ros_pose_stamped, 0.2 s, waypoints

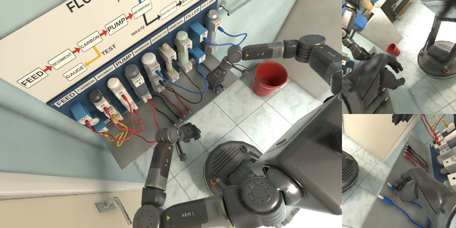R 461 -116 23, 4 0 -100, 6 100 0, 2, tips 16 37 123, 23 56 125, 6 53 125, -10 41 58, -22 41 53. L 320 192 64, 0 0 -100, 23 97 0, 21, tips 15 -29 125, 24 -65 126, 6 -65 125, -10 -40 67, -22 -39 60. Base. Camera 151 337 972, 35 -16 -92, -64 -76 -11
right_pose: {position: {x: 0.4613, y: -0.1156, z: 0.0226}, orientation: {x: 0.030, y: 0.999, z: 0.000, w: 0.019}}
right_gripper: {position: 0.0020}
right_thumb: {thumb_x: 0.0158, thumb_y: 0.0373, thumb_z: 0.1232}
right_index: {index_x: 0.0229, index_y: 0.0557, index_z: 0.1247}
right_middle: {middle_x: 0.0063, middle_y: 0.0528, middle_z: 0.1253}
right_ring: {ring_x: -0.0097, ring_y: 0.0415, ring_z: 0.0585}
right_little: {little_x: -0.0217, little_y: 0.0405, little_z: 0.0529}
left_pose: {position: {x: 0.3198, y: 0.1921, z: 0.0637}, orientation: {x: -0.114, y: -0.993, z: -0.002, w: 0.001}}
left_gripper: {position: 0.0206}
left_thumb: {thumb_x: 0.0151, thumb_y: -0.0293, thumb_z: 0.1247}
left_index: {index_x: 0.0235, index_y: -0.0646, index_z: 0.1257}
left_middle: {middle_x: 0.0060, middle_y: -0.0652, middle_z: 0.1251}
left_ring: {ring_x: -0.0096, ring_y: -0.0398, ring_z: 0.0665}
left_little: {little_x: -0.0216, little_y: -0.0387, little_z: 0.0600}
base: {forward: 0.0000, left: 0.0000, turn_left: 0.000}

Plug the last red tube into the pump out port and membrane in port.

right_pose: {position: {x: 0.4589, y: -0.1662, z: 0.0206}, orientation: {x: -0.018, y: 1.000, z: 0.001, w: 0.002}}
right_gripper: {position: 0.0000}
right_thumb: {thumb_x: 0.0158, thumb_y: 0.0404, thumb_z: 0.1224}
right_index: {index_x: 0.0233, index_y: 0.0557, index_z: 0.1246}
right_middle: {middle_x: 0.0058, middle_y: 0.0488, middle_z: 0.1234}
right_ring: {ring_x: -0.0098, ring_y: 0.0416, ring_z: 0.0586}
right_little: {little_x: -0.0207, little_y: 0.0406, little_z: 0.0540}
left_pose: {position: {x: 0.3200, y: 0.1919, z: 0.0637}, orientation: {x: -0.114, y: -0.993, z: -0.003, w: -0.003}}
left_gripper: {position: 0.0208}
left_thumb: {thumb_x: 0.0150, thumb_y: -0.0293, thumb_z: 0.1247}
left_index: {index_x: 0.0236, index_y: -0.0646, index_z: 0.1257}
left_middle: {middle_x: 0.0060, middle_y: -0.0660, middle_z: 0.1251}
left_ring: {ring_x: -0.0097, ring_y: -0.0409, ring_z: 0.0663}
left_little: {little_x: -0.0214, little_y: -0.0387, little_z: 0.0600}
base: {forward: 0.0000, left: -0.0008, turn_left: -0.001}
